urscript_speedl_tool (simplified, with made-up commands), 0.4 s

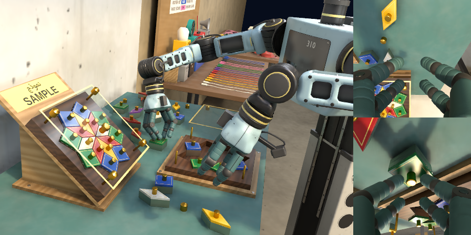R 0 470 1059, 24 90 -35, 82 0 57, 21, tips 18 -18 131, 19 18 131, -19 18 131, -19 -18 131. L 109 348 633, -41 91 11, -26 0 -97, 21, tips 19 19 131, 19 -19 131, -19 -19 131, -19 19 131. Base. Camera 522, 4 36 93, 99 -10 0

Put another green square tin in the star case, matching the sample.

right: speedl(in_tool([0.000, 0.000, 0.000, 0.00, 0.00, 0.00]), a=5)
right: rq_move(255)
right: set_thumb([0.000, 0.022, -0.002])
right: set_index([0.000, -0.026, -0.004])
right: set_middle([0.000, -0.019, -0.003])
right: set_ring([0.000, 0.021, -0.003])
left: speedl(in_tool([0.000, 0.000, 0.000, 0.00, 0.00, 0.00]), a=5)
left: rq_move(206)
left: set_thumb([0.000, 0.000, 0.000])
left: set_index([0.000, 0.000, 0.000])
left: set_middle([0.000, 0.000, 0.000])
left: set_ring([0.000, 0.000, 0.000])
set_base([0.000, 0.000, 0.000])
